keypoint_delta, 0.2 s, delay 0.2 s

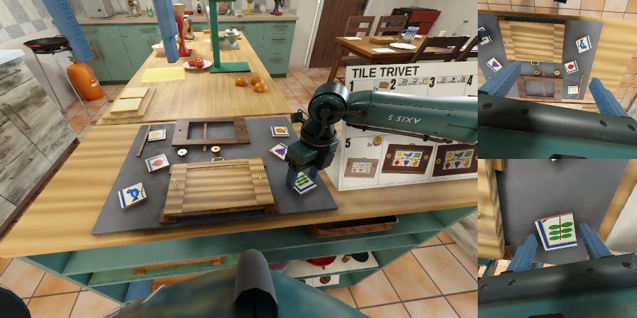R 162 370 316, 0 100 -1, 87 0 50, 69. L -148 67 278, 0 100 0, -100 0 6, 110. Base. Camera 404, 0 69 73, 100 0 0

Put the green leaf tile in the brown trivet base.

R501504499517501512480501491 L500500500 B500500500
